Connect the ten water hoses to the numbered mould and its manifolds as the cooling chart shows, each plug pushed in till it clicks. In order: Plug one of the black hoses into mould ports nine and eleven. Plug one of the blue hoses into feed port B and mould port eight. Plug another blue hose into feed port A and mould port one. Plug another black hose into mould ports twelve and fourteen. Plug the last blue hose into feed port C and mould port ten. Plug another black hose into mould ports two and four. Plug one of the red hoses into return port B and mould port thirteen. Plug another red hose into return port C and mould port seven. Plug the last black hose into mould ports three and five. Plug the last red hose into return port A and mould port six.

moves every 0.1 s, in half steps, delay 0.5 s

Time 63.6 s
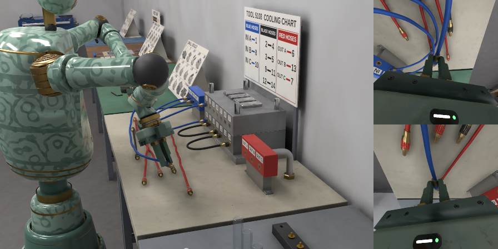C519 R487644594536590477564494576014e481559545 L454634730516591539408499538014e405554759

R536486609514464496500 L556490520499536498500
R534486610514464496500 L554492516500534500500
R532488611514466496500 L555490514500534500500
R531490612513466498500 L555490509499532498500
R531488612514466498500 L554490507499532498500
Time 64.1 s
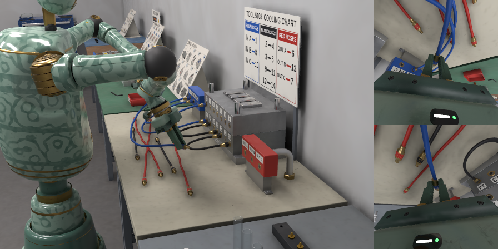C519 R496641621544590495537487592014e485558562 L469633738527591532424500565014e401555761

R529488612515468499500 L554492506500532500500
R528488611515470499500 L552492502500530500500
R527494609515470499500 L551496500500530500500
R524504602514472502500 L547506500501528497500
R519528568510480502500 L533530500501518497500
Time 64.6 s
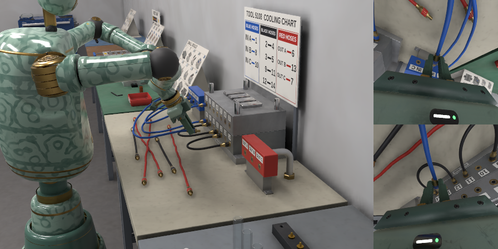C519 R505638652544588519506476597014e485563575 L485630742536591521449500586014e404556760

R515552531506490499500 L519554502500508500500
R516558510 L514558502
R518550500 L513550500
R513528498 L509528500
R505510497
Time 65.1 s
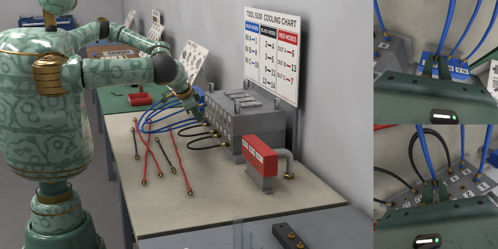C519 R512638681534585541480464591014e483572590 L499631743541591511475500597014e412557757

hold
hold
R499498498
hold
R501498497
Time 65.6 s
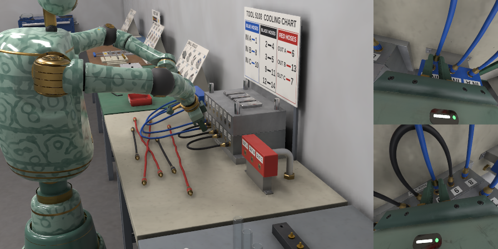C519 R515650684534584543478462590014e481580593 L503643743541591510477500597014e417563755

R504498494 L499494498
R505498496 L501492497
R505498497 L504494498
R507498501 L507498501
R511498504 L512500501
R515498504 L517500503
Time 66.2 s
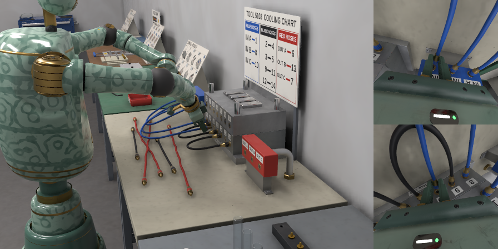C519 R516650683534584543478462590014e481579593 L503643743541591510477500597014e417563755

R520500504 L520500504
R527498505 L525498506
R535498508 L533498509
R532498507 L531498510
R530498508 L528498509
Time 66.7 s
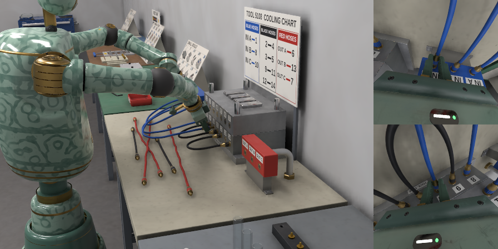C519 R518650683533584543478462590014e480580594 L505643743541591509477500597014e419563754

R517498503 L516498506
R507498501 L505498502
R499498498 L498498501
R492498497 L493498499501500497500
R492498497 L490498498
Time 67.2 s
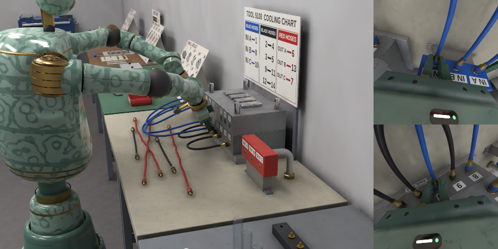C519 R521650684532585543479463590014e479581597 L508642744539592509476501597014e422564751

R492498497
hold
hold
R495498498500500500512 L495498498500500500512
R496494495 L495494498
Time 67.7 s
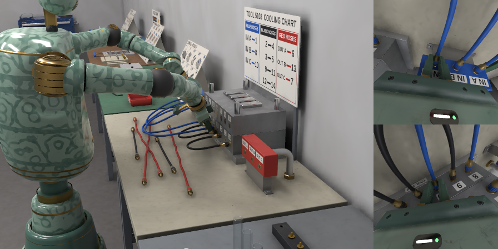C519 R521650684534583543478462590014e480580595 L508643744541591510476500597014e420563753

R489472485 L488470497
R482454475498502501500 L479452492499498503500
R477462460496514500500 L472464482498484501500
R474482450493528499500 L468486471500472500500
R473496448491536500500 L469498468500466500500
R475502448491536500500 L471498467500466500500
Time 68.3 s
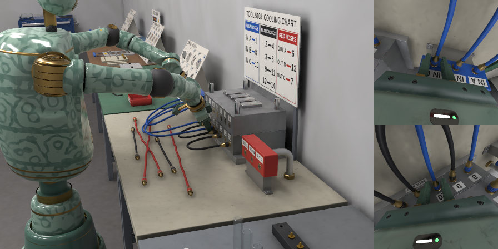C519 R520649684534583544478462590026e481578593 L507642744541591510476500597026e419562754

R474504446491536500500 L470498465500466500500e516484488
R474504446492536502500e500488496 L469498466500464500500
R474504446492536502500e500490500 L469498466500464500500
R473506447490536502500e500490500 L470498465501466502500
R473506447490536502500 L471496467501466502500
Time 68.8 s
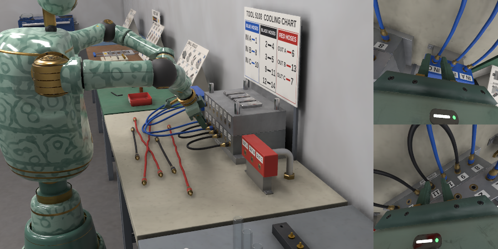C519 R514642672542585531497467594026e484570587 L499635738538591518456501590026e417558754

R472506445490538502500 L469498466498466501500
R472506445493538503500 L469498466498466501500
R473506447493536503500 L469498466500464500500
R473506447492536506500 L469498466500464500500
R473506447492536506500 L469498466500466500500
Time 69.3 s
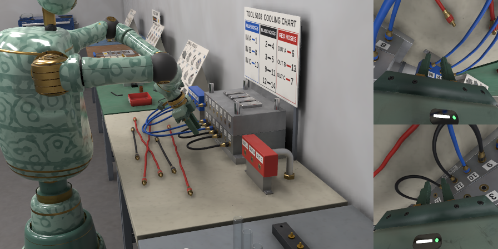C519 R507644657547588509529475592026e484566586 L491635728530591530429500571026e422554750

R471506447492536506500 L469498466501466502500
R471506447494536505500 L470498465501466502500
R473508447494536507500 L470498465500466500500
R473508447494536507500 L469500466498466501500
R471506447494536507500 L469504466498464501500
